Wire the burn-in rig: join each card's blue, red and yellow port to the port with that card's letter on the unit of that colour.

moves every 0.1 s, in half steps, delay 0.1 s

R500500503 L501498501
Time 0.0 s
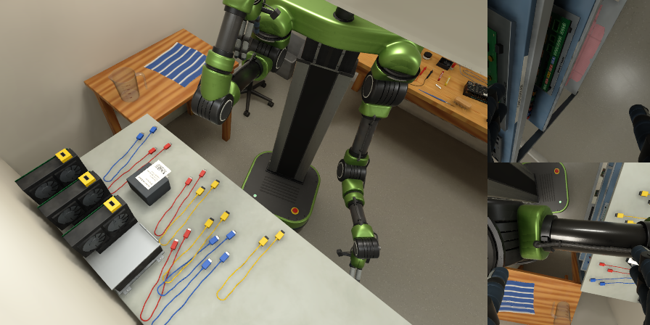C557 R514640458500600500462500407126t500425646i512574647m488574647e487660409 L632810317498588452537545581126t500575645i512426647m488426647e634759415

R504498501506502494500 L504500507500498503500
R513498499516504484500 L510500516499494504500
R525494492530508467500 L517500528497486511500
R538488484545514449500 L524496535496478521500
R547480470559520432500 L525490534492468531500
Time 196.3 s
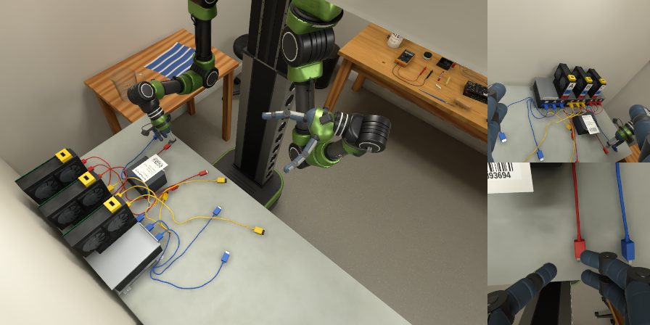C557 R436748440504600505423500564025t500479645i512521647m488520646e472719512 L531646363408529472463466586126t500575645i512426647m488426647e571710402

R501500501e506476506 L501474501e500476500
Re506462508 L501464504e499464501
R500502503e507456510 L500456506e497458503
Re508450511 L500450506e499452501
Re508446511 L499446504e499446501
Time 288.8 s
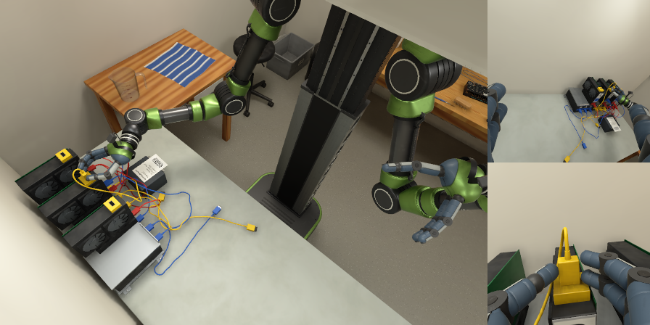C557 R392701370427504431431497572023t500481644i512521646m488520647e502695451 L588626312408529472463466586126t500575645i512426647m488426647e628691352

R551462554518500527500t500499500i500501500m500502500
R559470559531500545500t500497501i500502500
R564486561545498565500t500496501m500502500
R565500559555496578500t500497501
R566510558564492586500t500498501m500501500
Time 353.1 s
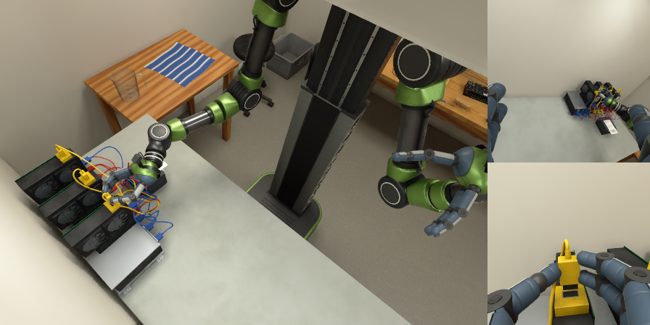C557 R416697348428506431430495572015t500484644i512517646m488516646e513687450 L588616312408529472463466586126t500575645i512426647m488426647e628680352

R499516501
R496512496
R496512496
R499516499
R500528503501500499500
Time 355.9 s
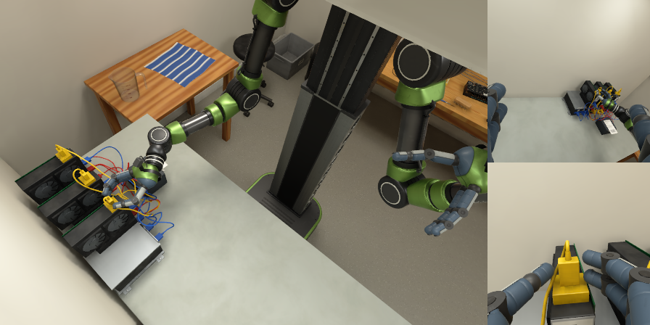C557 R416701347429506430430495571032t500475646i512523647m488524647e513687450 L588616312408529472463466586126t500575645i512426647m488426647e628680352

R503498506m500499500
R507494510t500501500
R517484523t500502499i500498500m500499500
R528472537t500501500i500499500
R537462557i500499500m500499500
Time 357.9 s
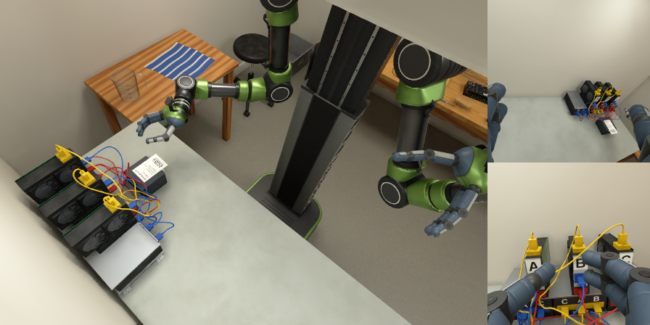C557 R433691400429506430430494571028t500477646i512522647m488522647e545688463 L588616312408529472463466586126t500575645i512426647m488426647e628680351

hold
hold
hold
hold
hold
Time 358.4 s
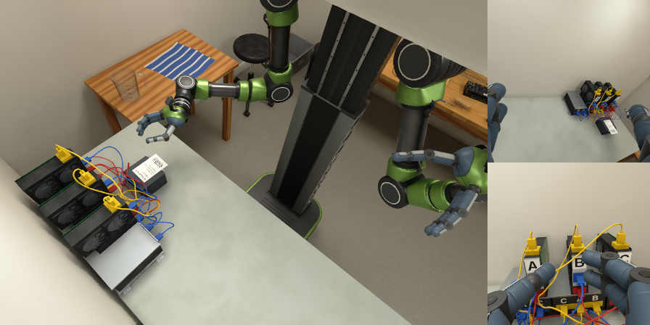C557 R433691400428506430430494571028t500477646i512522647m488522647e546688463 L588616312408529472463466586126t500575645i512426647m488426647e628680351

hold
hold
hold
hold
hold
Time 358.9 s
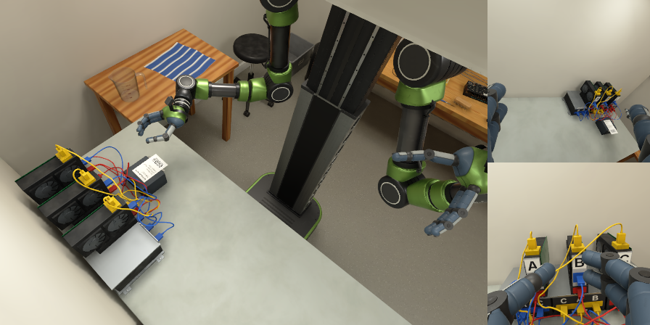C557 R433691400428506430430494571028t500477646i512522647m488522647e546688463 L588616312408529472463466586126t500575645i512426647m488426647e628680351

done
